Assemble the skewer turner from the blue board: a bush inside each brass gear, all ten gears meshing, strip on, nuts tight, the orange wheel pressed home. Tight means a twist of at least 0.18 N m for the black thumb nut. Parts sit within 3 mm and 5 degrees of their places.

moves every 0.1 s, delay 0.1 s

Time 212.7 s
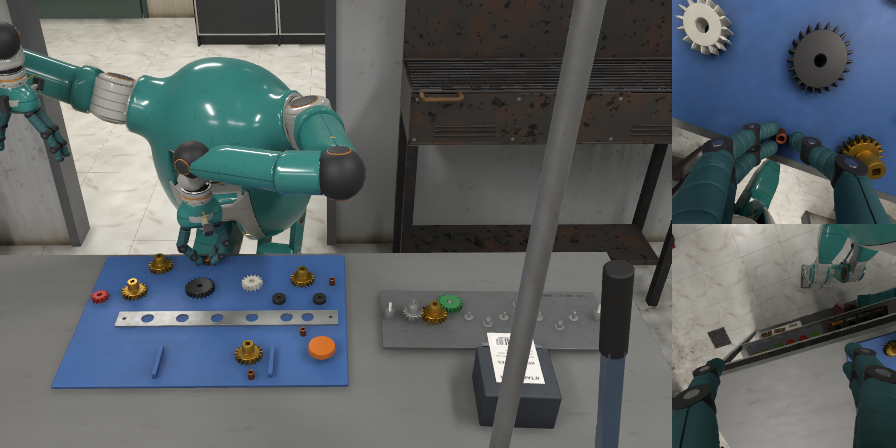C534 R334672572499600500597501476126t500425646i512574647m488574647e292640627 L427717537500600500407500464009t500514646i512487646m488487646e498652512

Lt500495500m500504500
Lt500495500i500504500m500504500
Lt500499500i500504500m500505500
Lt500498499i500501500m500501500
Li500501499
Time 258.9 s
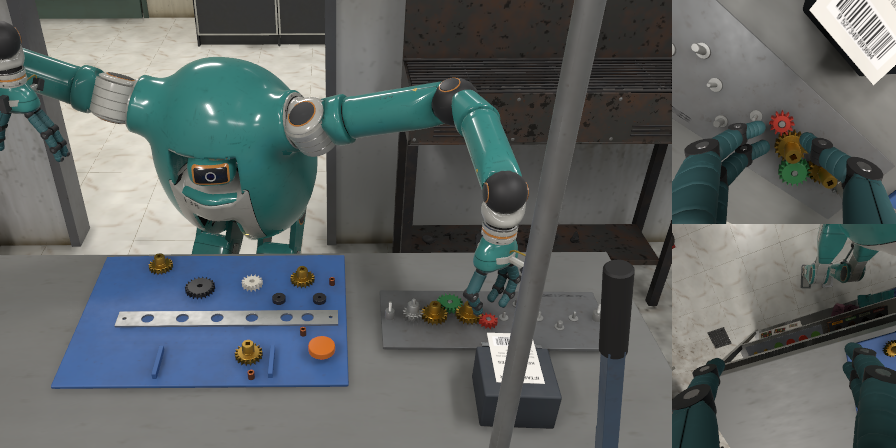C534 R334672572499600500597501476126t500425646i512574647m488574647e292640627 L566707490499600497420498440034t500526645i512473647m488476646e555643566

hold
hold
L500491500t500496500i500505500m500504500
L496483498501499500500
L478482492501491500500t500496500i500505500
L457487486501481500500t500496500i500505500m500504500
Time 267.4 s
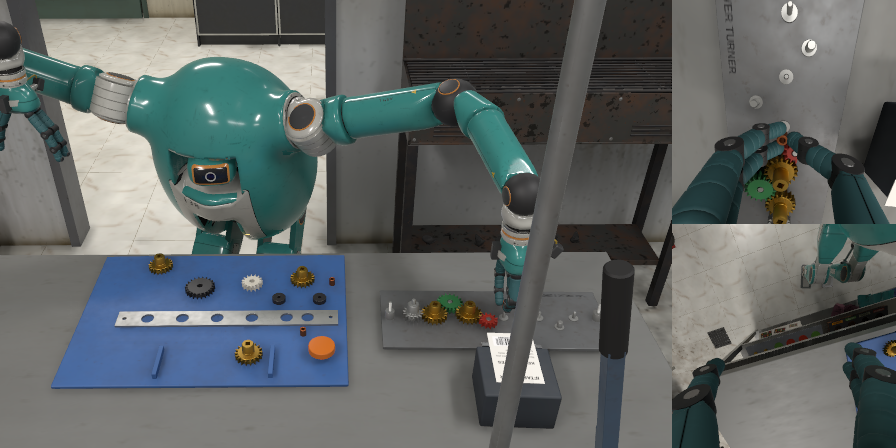C534 R334672572499600500597501476126t500425646i512574647m488574647e292640627 L576710494501600501499501400001t500511645i512494647m488493646e555643565

L498506499501500499500
L500506500
L500506500
L500506500
L500506500
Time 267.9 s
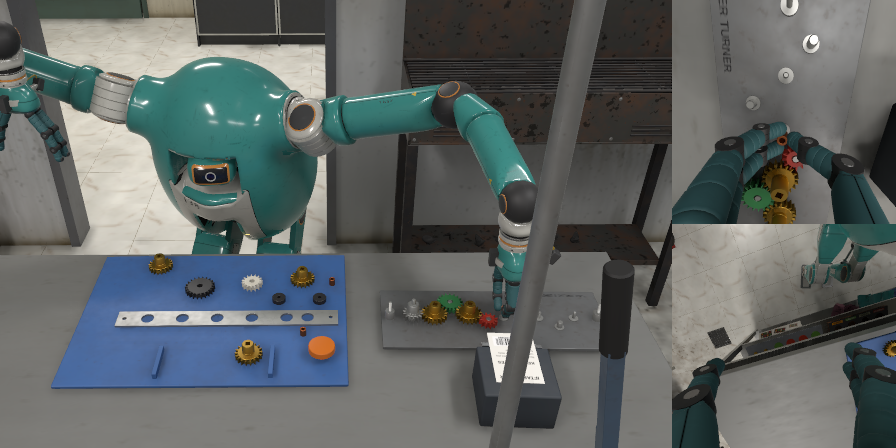C534 R334672572499600500597501476126t500425646i512574647m488574647e292640627 L576714494502600502499502400000t500511645i512495647m488493646e555644564

L500506500
L499506500
hold
hold
L500500500
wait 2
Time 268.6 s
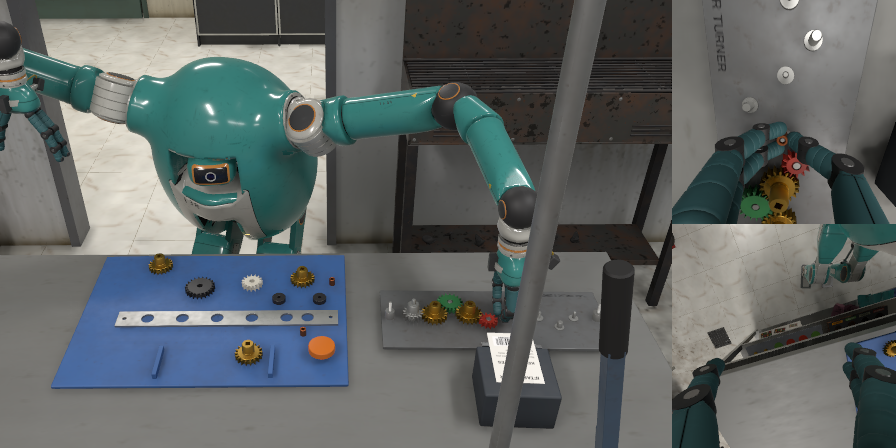C534 R334672572499600500597501476126t500425646i512574647m488574647e292640627 L576716493502600501499501400000t500511645i512495647m488494646e555644564

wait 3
Li500501500m500501500
Lt500502500i500495500m500495500
Lt500508500i500488500m500489500
Lt500510500i500485500m500486500
Lt500509500i500488500
Lt500505500
hold
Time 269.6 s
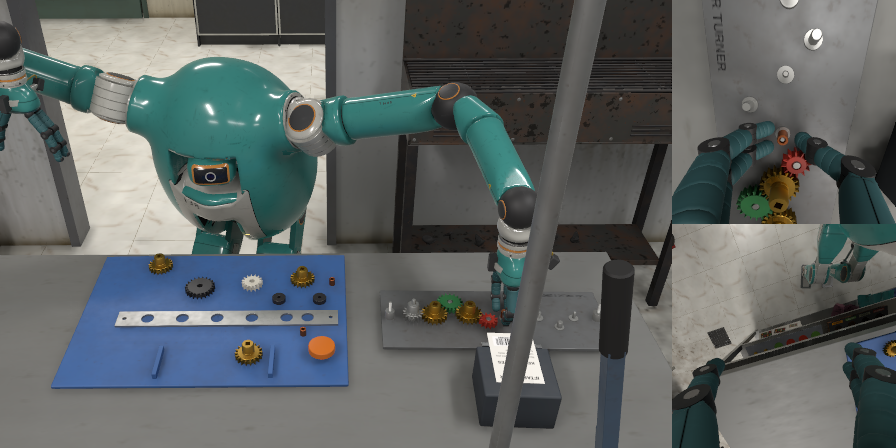C534 R334672572499600500597501476126t500425646i512574647m488574647e292640627 L576716493502600501499502400024t500522645i512480647m488480646e555644564

hold
L500497500
L500489500
L496477500
L487465501500502500500
L472464502500505500500
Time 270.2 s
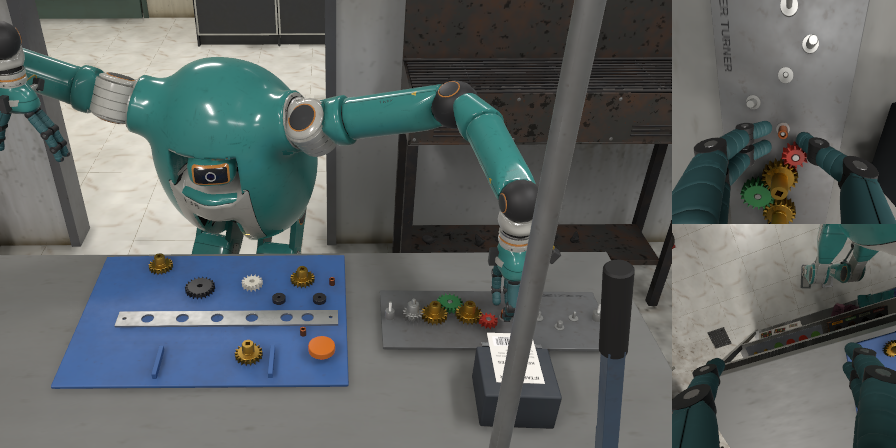C534 R334672572499600500597501476126t500425646i512574647m488574647e292640627 L574709494502600501499501400026t500522645i512479647m488479646e555642566

L452478505500509500500
L438492507500512500500
L434499508500515501500
L433500509500517501500
L432500510501519501500
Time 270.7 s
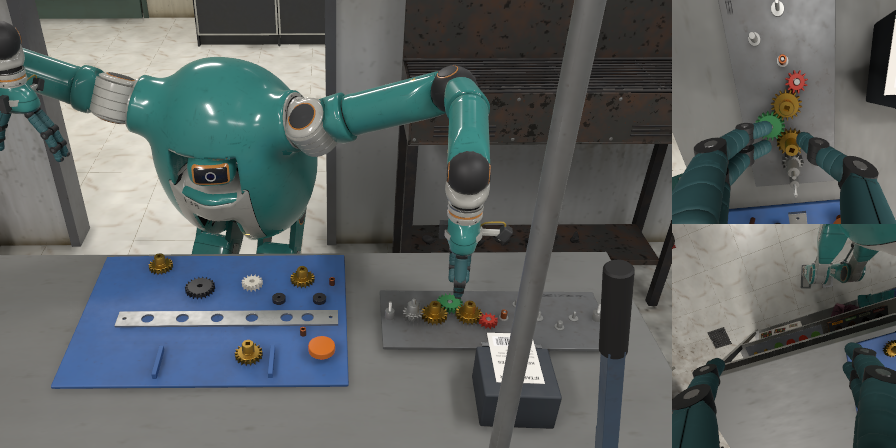C534 R334672572499600500597501476126t500425646i512574647m488574647e292640627 L546700497503600500478501403026t500522645i512479647m488479646e555638571

L433500510501519501500
L435501511501519502500
L434501512500519502500
L434500513500519501500
L435500514501519501500
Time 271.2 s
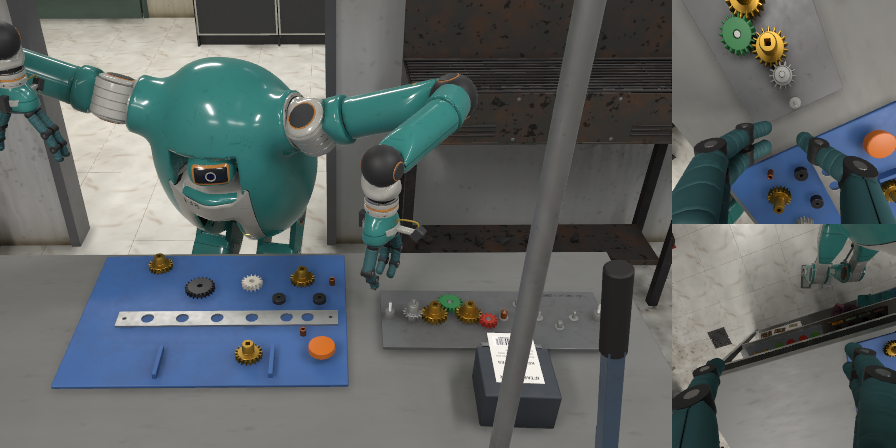C534 R334672572499600500597501476126t500425646i512574647m488574647e292640627 L510700502502600499445501416026t500522645i512479647m488479646e553643561

L435501515501519501500e485518459
L436500515500519501500e480519456
L436499516500519501500e472519452
L437501518501519501500e465519451
L437500518500519501500e457515452
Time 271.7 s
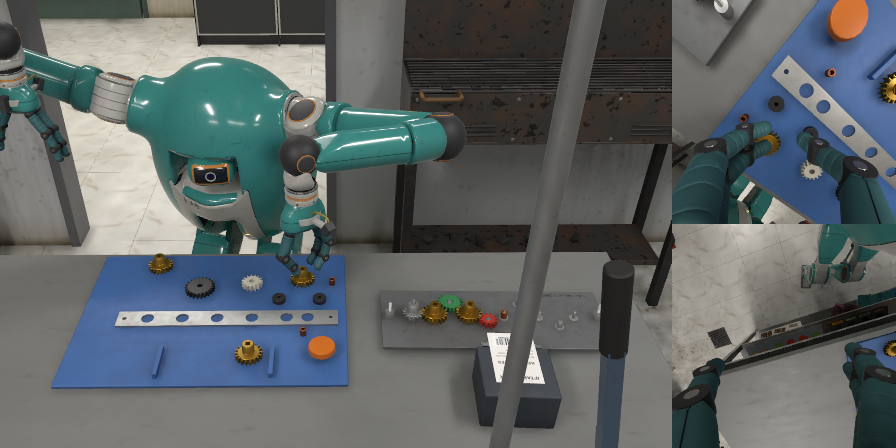C534 R334672572499600500597501476126t500425646i512574647m488574647e292640627 L475700511501600499419501441026t500522645i512479647m488479646e541653536

L436501519501519500500e450513453
L437500519501519500500e442512457
L437500520500519501500e440508464
L438500521500518501500e437503471
L439500522500516501500e437493479
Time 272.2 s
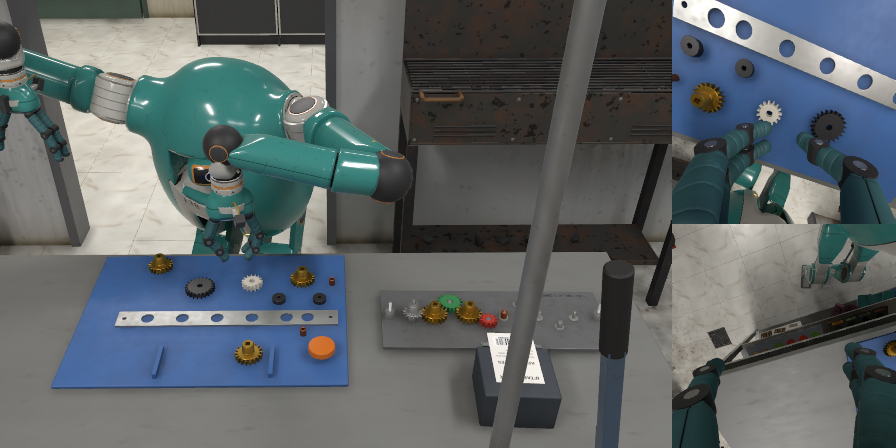C534 R334672572499600500597501476126t500425646i512574647m488574647e292640627 L440700521501600500404501473026t500522645i512479647m488479646e509658515

L438500523500515501500e434489486
L439500523500512501500
L443505522501508501500
L454509518500504501500
L475514511
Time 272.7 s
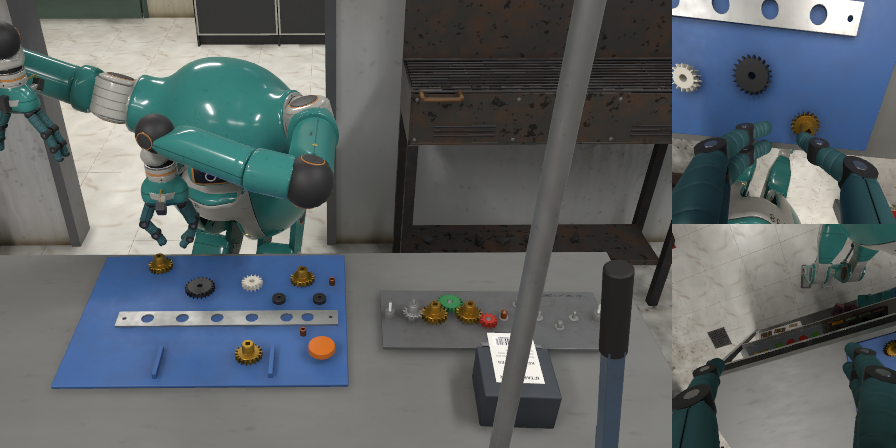C534 R334672572499600500597501476126t500425646i512574647m488574647e292640627 L407702533501600500400501495026t500522645i512479647m488479646e475656510

L493514504500500501500
L500509500
hold
hold
hold
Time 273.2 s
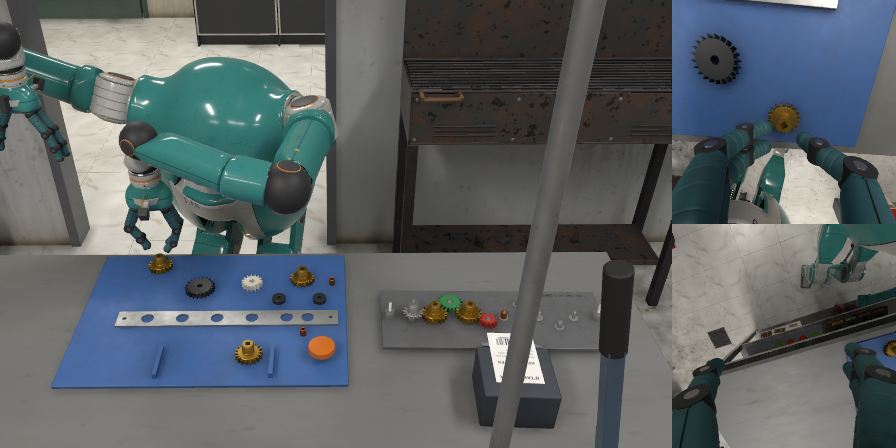C534 R334672572499600500597501476126t500425646i512574647m488574647e292640627 L403706535500600500400500495026t500522645i512479647m488479646e474659510

hold
L500504499
L499509498
L499512497
L499512497
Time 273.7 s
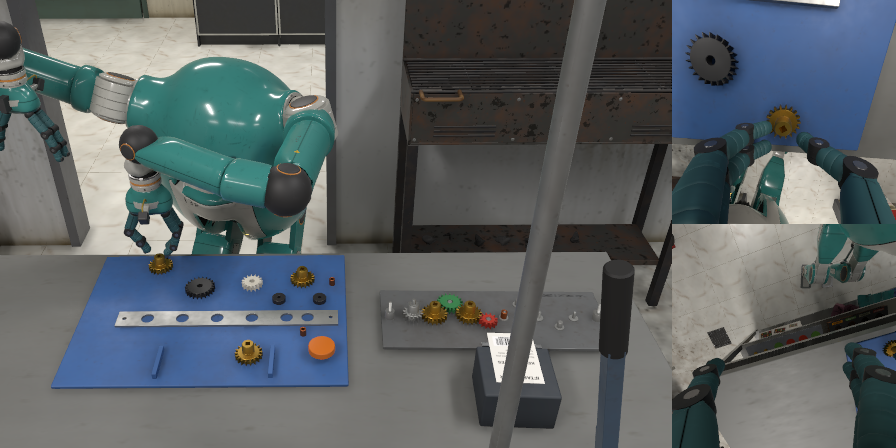C534 R334672572499600500597501476126t500425646i512574647m488574647e292640627 L403710534500600500400500495026t500522645i512479647m488479646e474661510

L499511499
L500510500
L500507500
L500504500
L500502500
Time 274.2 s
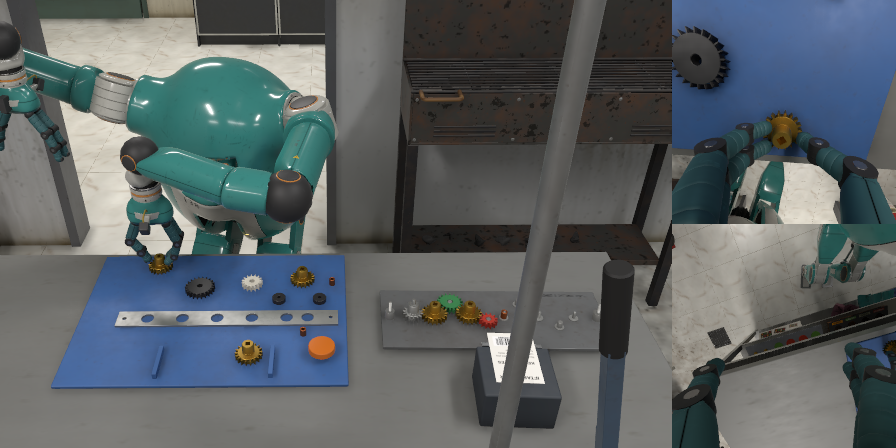C534 R334672572499600500597501476126t500425646i512574647m488574647e292640627 L403714534500600500400500495026t500522645i512479647m488479646e474663510

hold
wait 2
Lt500495500i500505500m500505500
hold
Lt500495500i500505500
Lt500495500i500505500m500505500
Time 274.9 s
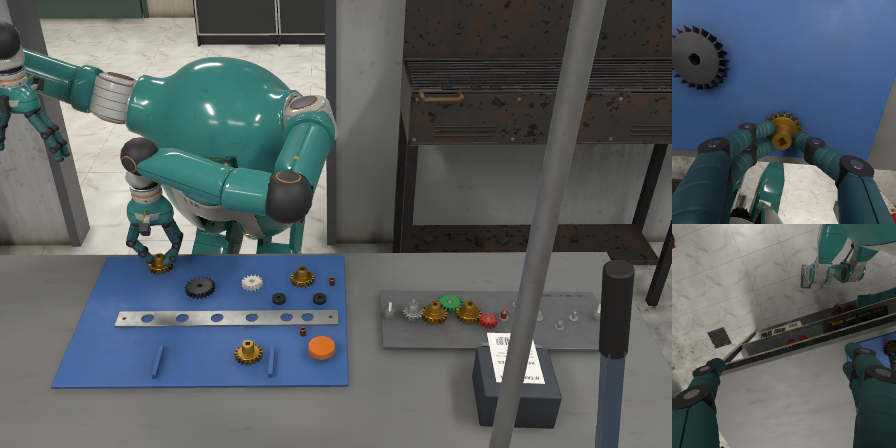C534 R334672572499600500597501476126t500425646i512574647m488574647e292640627 L403714534500600500400500495018t500518645i512483647m488483646e474663510

Lt500495500i500501500m500505500
Lt500498499i500503499m500501499
Lt500494497i500506497m500504498
Lt500490495i500510496m500507497
hold
Lt500490496
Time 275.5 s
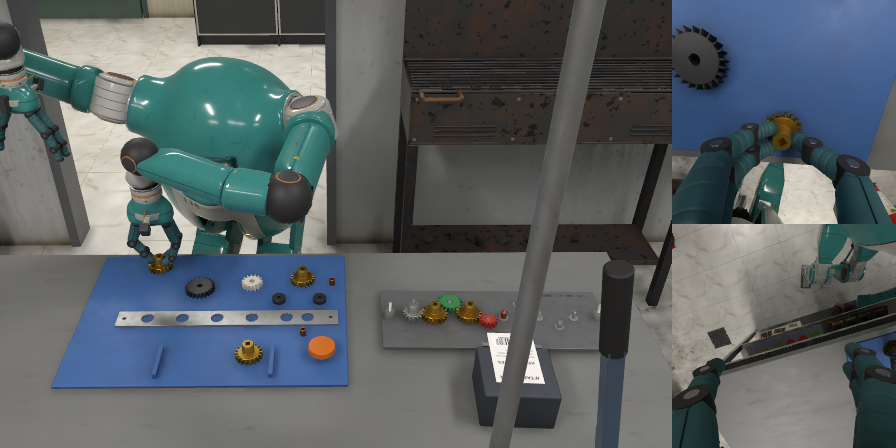C534 R334672572499600500597501476126t500425646i512574647m488574647e292640627 L403714534500600500400500495012t500515645i512484646m488486646e474663510

Li500509497
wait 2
L500491500
L501480499
L508466496500499500500
L520459492500496500500
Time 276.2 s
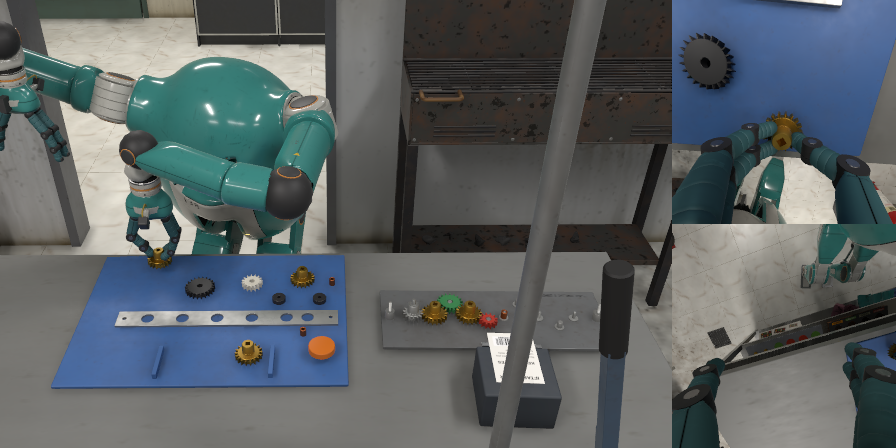C534 R334672572499600500597501476126t500425646i512574647m488574647e292640627 L404706533500600500400500494012t500515645i512485646m488486646e475659510

L538470485500492500500t500489495i500510496m500508497
L554487479500489500500t500487495i500511496m500509497
L563496477500486499500t500486494i500513495m500510496
L564499477501483499500e571496516
L563500478501481500500
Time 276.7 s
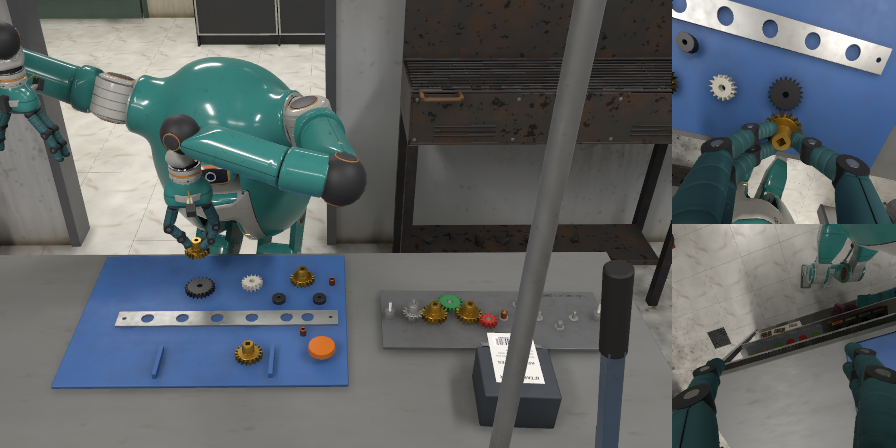C534 R334672572499600500597501476126t500425646i512574647m488574647e292640627 L433698522500600500404500472011t500514645i512485646m488486646e506655514

L563500479500481500500
L564500480500481499500
L564499481500481499500
L563499482500481499500
L563499482500481499500
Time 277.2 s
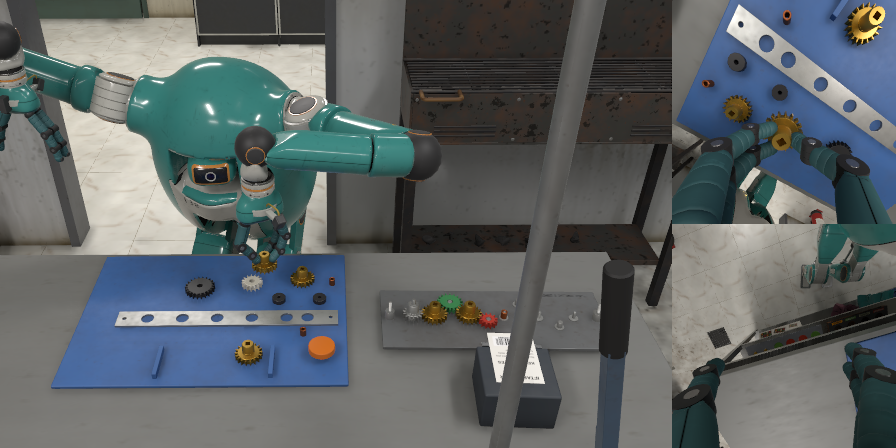C534 R334672572499600500597501476126t500425646i512574647m488574647e292640627 L468698512499600500420500440011t500514645i512485646m488487646e538652534

L564500483500481499500
L566499483500480500500
L565499485500481500500
L566499485500481499500
L566500486500481499500
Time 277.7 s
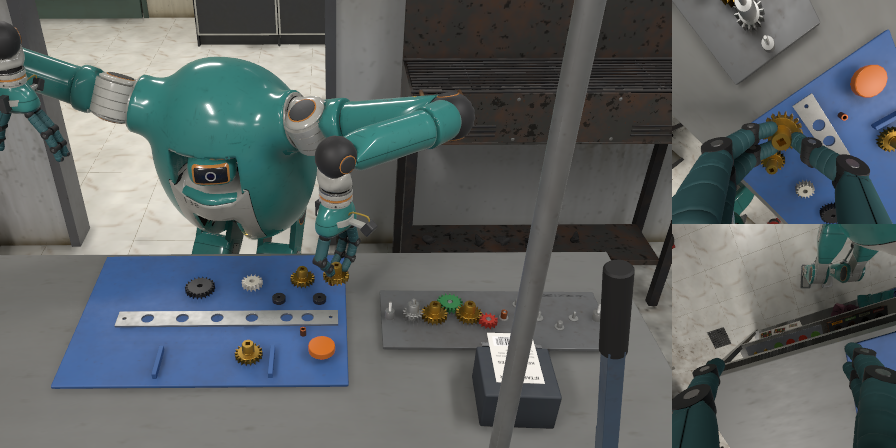C534 R334672572499600500597501476126t500425646i512574647m488574647e292640627 L503698503500600501446500416011t500514645i512485646m488487646e553644559

L565500487499481500500
L566499488499481500500e506493525
L567499489500481499500
L566499490500481499500
L567500491500482499500
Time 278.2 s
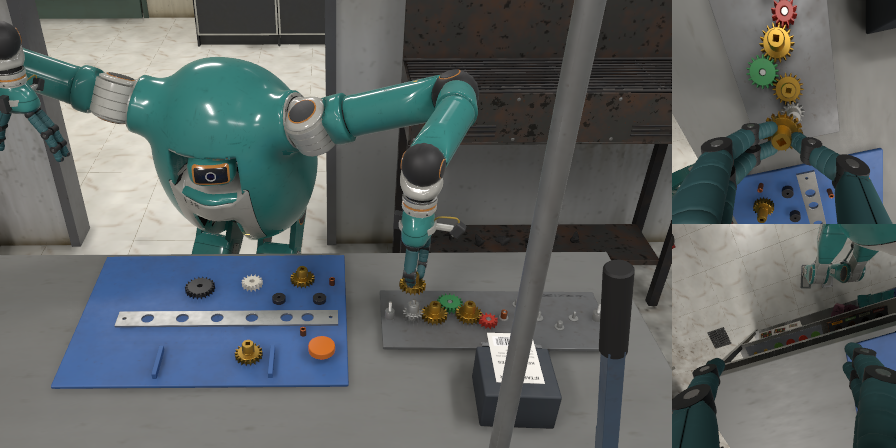C534 R334672572499600500597501476126t500425646i512574647m488574647e292640627 L539698497499600500479500402011t500514645i512485646m488487646e555640571

L567499492500484499500
L566500492500487499500
L561507493500491499500
L552513495499495499500
L531518497
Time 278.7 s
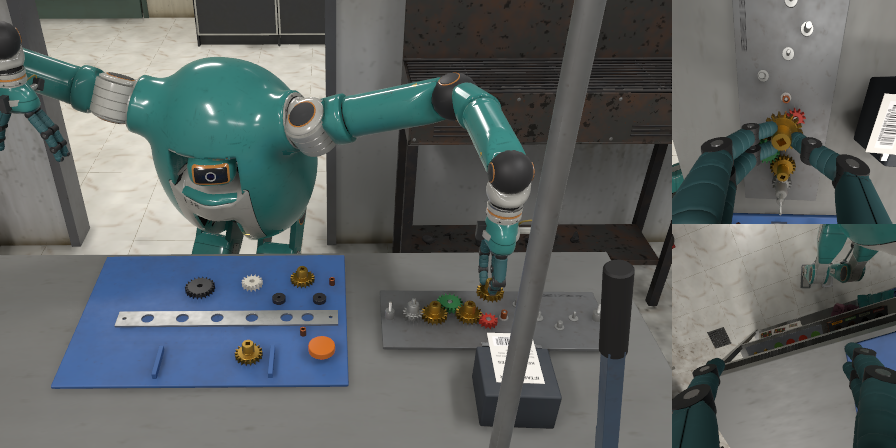C534 R334672572499600500597501476126t500425646i512574647m488574647e292640627 L573701494499600500500500400011t500514645i512485646m488487646e555642567

L509518498500500499500
L500512499
hold
L499500500
hold
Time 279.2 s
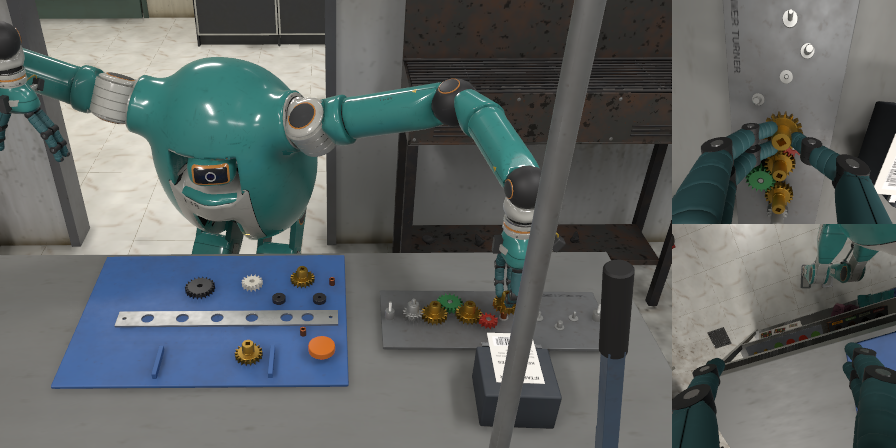C534 R334672572499600500597501476126t500425646i512574647m488574647e292640627 L576706494500600500501500400011t500514645i512485646m488487646e555643566

hold
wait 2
L501500500500500502500
L502502499501500505500
L503504499502501507500
L503505499502501507500
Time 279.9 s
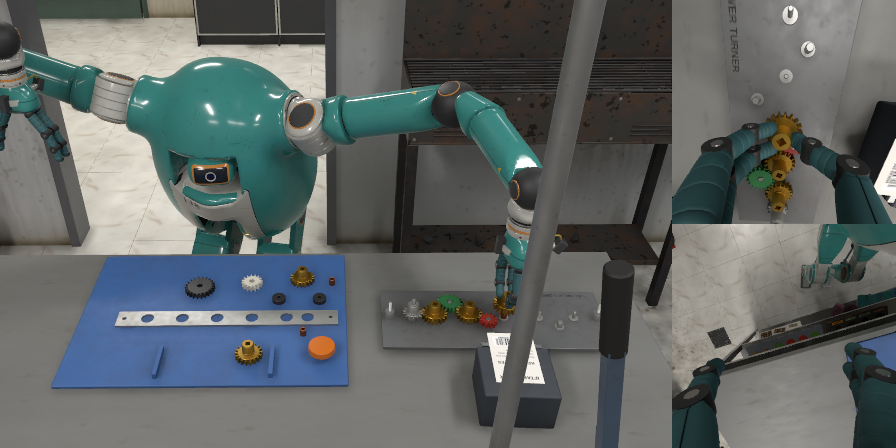C534 R334672572499600500597501476126t500425646i512574647m488574647e292640627 L576707493494600502500502400011t500514645i512485646m488487646e555644563

L502504499501500504500
L500504500
L499502500
L497501500
L496502500500500495500
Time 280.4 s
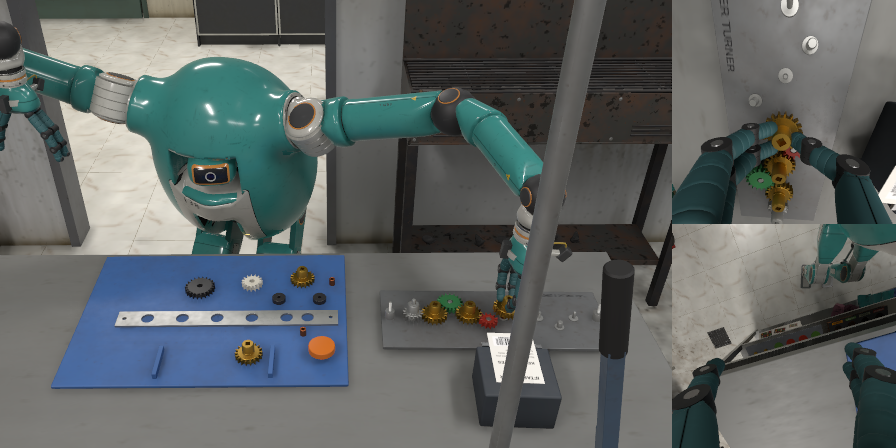C534 R334672572499600500597501476126t500425646i512574647m488574647e292640627 L576709493490599503500503400011t500514645i512485646m488487646e554646561

L497503500500500491500
L498503500500500492500
L498503500500500495500
L499504500500500497500
L500505501
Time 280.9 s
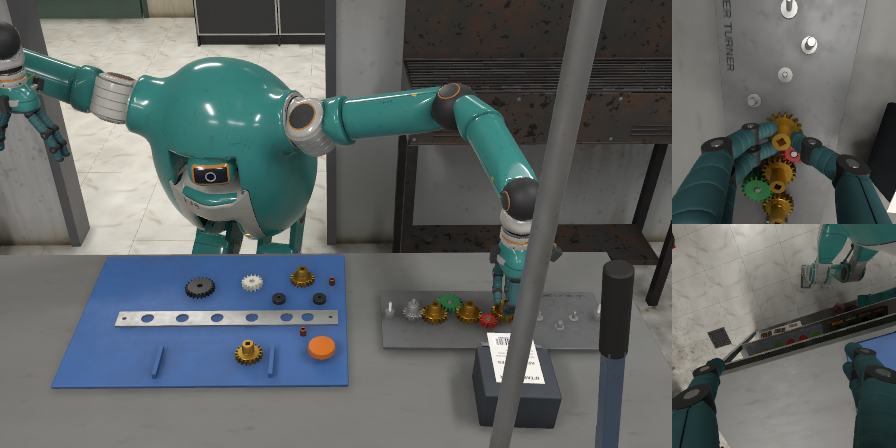C534 R334672572499600500597501476126t500425646i512574647m488574647e292640627 L575711493502600503500503400011t500514645i512485646m488487646e555644564

L500505501
L500505500
L500505500
hold
hold
L501500499500500500500
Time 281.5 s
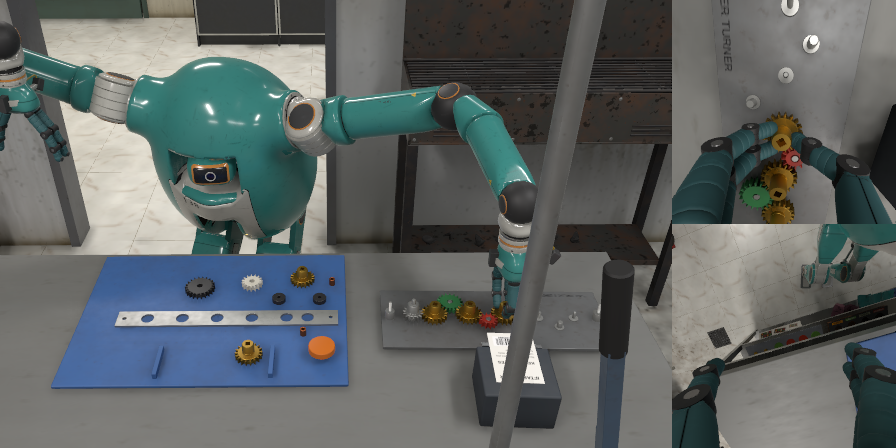C534 R334672572499600500597501476126t500425646i512574647m488574647e292640627 L575713493502600502500502400011t500514644i512485646m488487645e555644564

hold
L500501500
hold
hold
hold
L500500500
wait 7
Lt500488495i500511496m500508497
Lt500494498i500505498m500504499
Lt500501500i500499500m500499500
Lt500502500i500498500m500498500
Lt500503500i500497500m500497500
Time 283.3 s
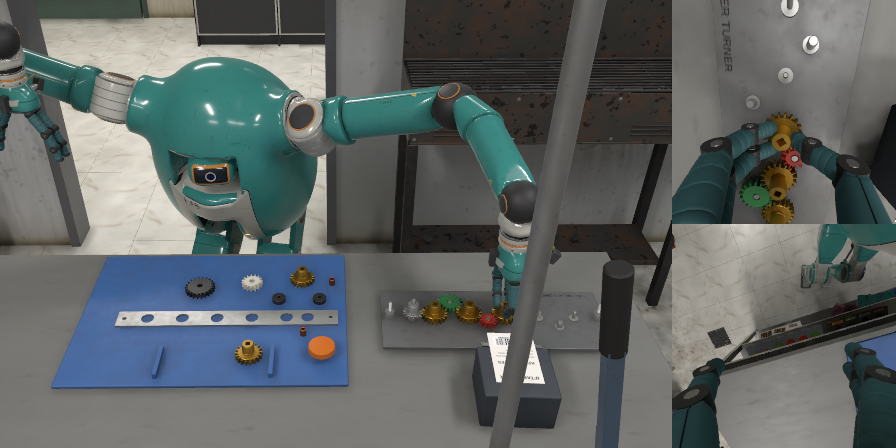C534 R334672572499600500597501476126t500425646i512574647m488574647e292640627 L576712493502600502500502400014t500516645i512484646m488486646e555644564

Lt500504500i500497500m500496500
Lt500510500i500490500m500489500
Lt500518500i500483500m500482500
Lt500521500i500480500m500479500
hold
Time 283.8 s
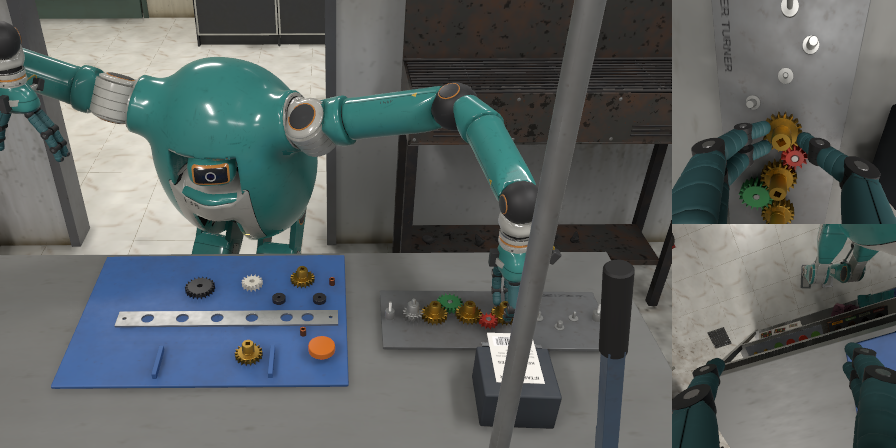C534 R334672572499600500597501476126t500425646i512574647m488574647e292640627 L576713493502600502500502400040t500529645i512471647m488472646e555644564

Lt500509500m500491500
hold
hold
L500496500
L499489500
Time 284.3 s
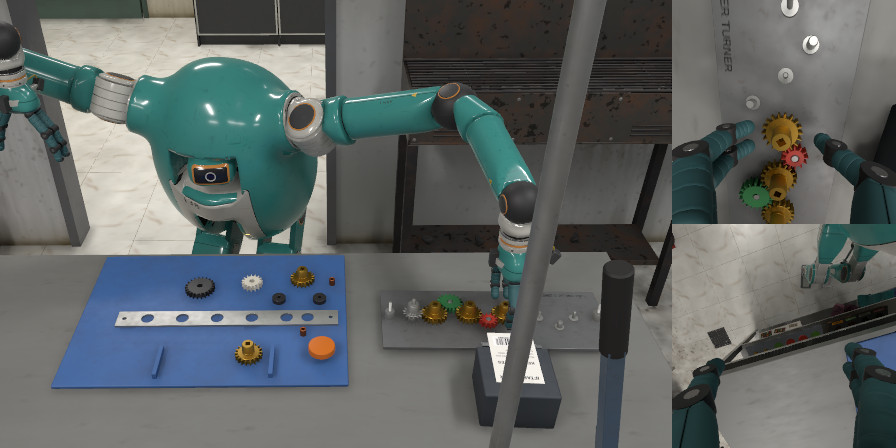C534 R334672572499600500597501476126t500425646i512574647m488574647e292640627 L576712493502600502500502400064t500542645i512460646m488460646e555644564

L490478501500502500500
L478467503500504500500
L460472506500508500500
L444487509500511501500
L435498511501514501500
